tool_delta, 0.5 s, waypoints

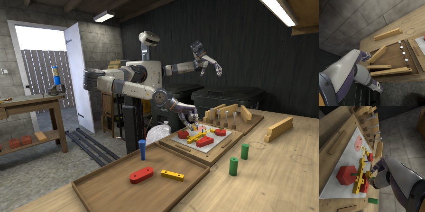R 155 289 709, 39 82 -42, 84 -12 54, 5, tips 14 33 124, 15 61 125, 7 45 63, -10 43 55, -22 42 50. L 352 69 1111, 0 100 0, -90 0 44, 96, tips 15 12 123, 21 -106 124, 4 -106 125, -13 -107 122, -28 -104 102. Base. Camera 384, -1 24 97, 100 4 0

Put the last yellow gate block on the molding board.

R540611502487502482495t501509497i501491497r500500500l500500500 L500500500
